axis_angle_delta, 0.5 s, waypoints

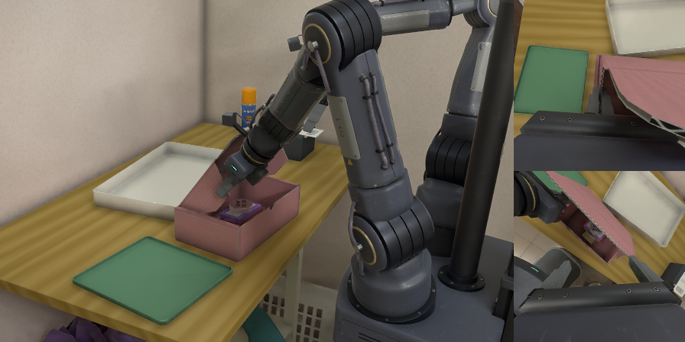R 392 -68 1139, 37 11 -92, 75 -63 22, 110. L 462 123 994, 59 2 -81, 3 -100 -1, 3. Base. Camera -207 1039 1504, 50 -78 -38, -83 -55 4

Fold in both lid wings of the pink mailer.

right position: 1.0 3.5 1.6; rotation: -0.39 0.21 0.90 21.9
left position: 0.0 0.1 0.0; rotation: -0.98 -0.02 0.18 0.3; gripper: 0.3
base: 0.0 0.0 0.0
